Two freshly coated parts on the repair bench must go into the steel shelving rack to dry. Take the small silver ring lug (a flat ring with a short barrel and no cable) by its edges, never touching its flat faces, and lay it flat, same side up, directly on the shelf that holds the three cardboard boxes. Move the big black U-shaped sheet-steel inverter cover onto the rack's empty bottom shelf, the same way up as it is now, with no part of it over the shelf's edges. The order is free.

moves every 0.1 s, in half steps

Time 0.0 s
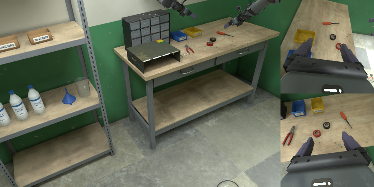C535 R677672717474561575591489540094e693587601 L606660757574558534541500409094e510588782

hold
B503496500
B509486500
B518473500
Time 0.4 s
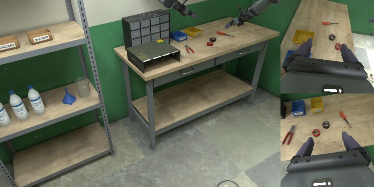C535 R680672715474561575591490540094e696587600 L610659755574558534541500409094e512588781

B525462500
B530456500
B531455501
B528459501
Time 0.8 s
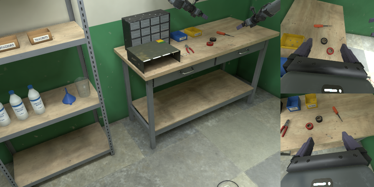C535 R701672703474561575591489540094e715587590 L630660744575557534541500409094e531588770

B522467500
B514478500
B506491500
hold
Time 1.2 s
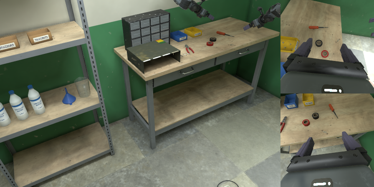C535 R710672698474561575591489540094e726587583 L639660739574558534541500409094e542588764

hold
hold
hold
hold
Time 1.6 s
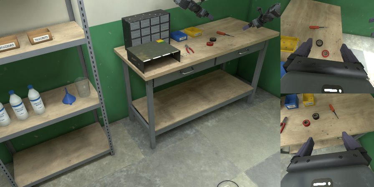C535 R709672699474561575591489540094e725587584 L638660740574558534541500409094e542588765

L517516498497502508495
L538532493495504516484
L557548490492506524500
L567560488488506529477
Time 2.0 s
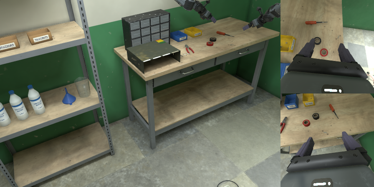C535 R709672699474561575591489540094e725587584 L647668738567569529538501408071e546594763

L574566488489506532500
L575568486489508534489
L576568485486508535500
L577568488486508535490
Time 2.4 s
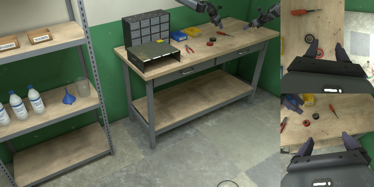C535 R709672699474561575591489540094e725587584 L665683735548585519533502406050e560608760

L574566488489508534500e571562458
L573566490489508534489
L570566487486508535500
L567564488488508533500
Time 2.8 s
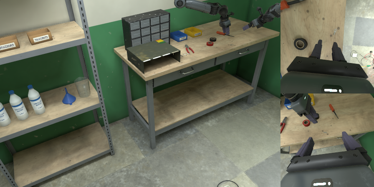C535 R709672699474561575591489540094e725587584 L681698733525596510527503404035e577622746

L559562484488506529500
L554560485491506526500
L547558490492506521500
L543552492493504520500
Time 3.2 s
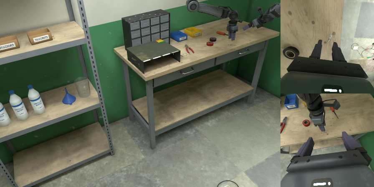C535 R709672699474561575591489540094e725587584 L692711730507600502523501403035e600629733

L532542494495504516500
L524530495496504512500
L511518498
hold
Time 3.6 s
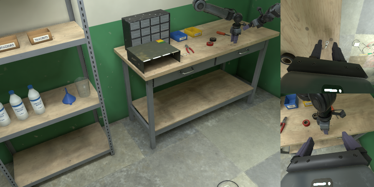C535 R709672699474561575591489540094e725587584 L697717729500600500521500402035e613628731

hold
hold
L497508500500508500494e504498515
L496518499500516500493e509496524
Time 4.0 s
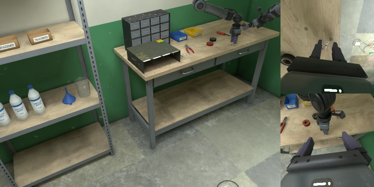C535 R709672699474561575591489540094e725587584 L696718729500600500516500401035e613628732

L496522502500516500500e512496521
L498524499500512500500e510496513
L498522499e508496506
L500518500498502499500
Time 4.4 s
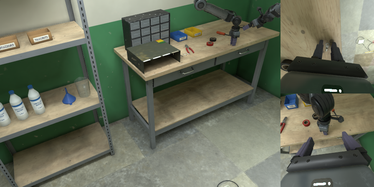C535 R709672699474561575591489540094e725587584 L695723729500600500509500400028e616627736

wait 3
L500504500
L500502500500500500497
hold
hold
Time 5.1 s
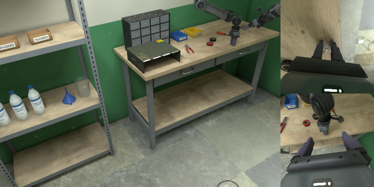C535 R709672699474561575591489540094e725587584 L696723729500600500509500400028e616627736

hold
L500502500500500500497
hold
L500502500500500500497
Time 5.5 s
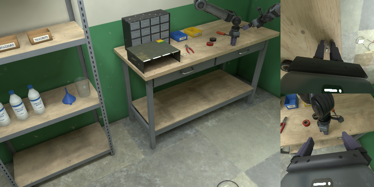C535 R709672699474561575591489540094e725587584 L696723729500600500509500400022e616627736

hold
L500502500500500500497
hold
L500502500500500500497
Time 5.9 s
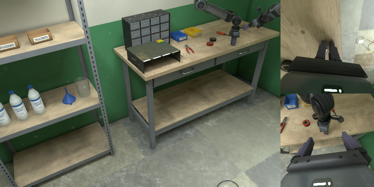C535 R709672699474561575591489540094e725587584 L696723729500600500509500400016e616627736

hold
L500502500500500500497
hold
L498500499
L498486503501500498500
L496468509500498497500
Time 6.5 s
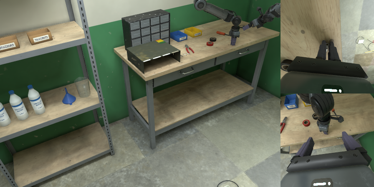C535 R709672699474561575591489540094e725587584 L695721729501600500509500400013e615627736

L491448516501494496500
L488432523503492492500
L482428537505488486500
L476430552507482480500e420498510
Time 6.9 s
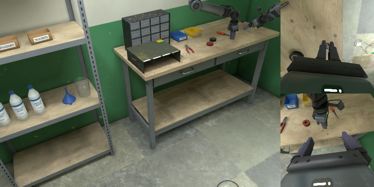C535 R709672699474561575591489540094e725587584 L693708734507600502515501401013e604628737

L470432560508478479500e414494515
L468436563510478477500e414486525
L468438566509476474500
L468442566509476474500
